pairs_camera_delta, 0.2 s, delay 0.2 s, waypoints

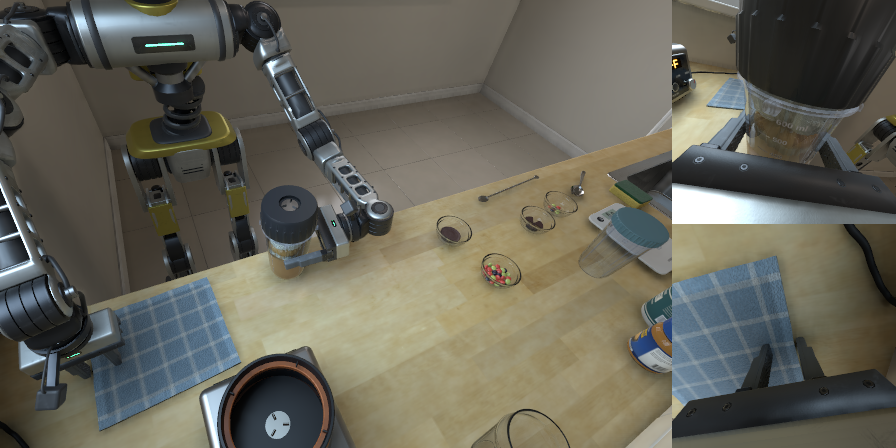R -392 232 565, -15 64 76, -86 30 -42, 35. L -105 43 691, -94 27 -21, -34 -72 60, 86. Camera 633, 12 -67 -74

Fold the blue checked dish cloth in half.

R: position x=+4 y=-1 z=+4 rotation rx=-0.3 ry=-0.3 rz=-0.4 grip=-15 | L: position x=+0 y=-1 z=-2 rotation rx=+0.0 ry=-0.1 rz=+0.1 grip=-9
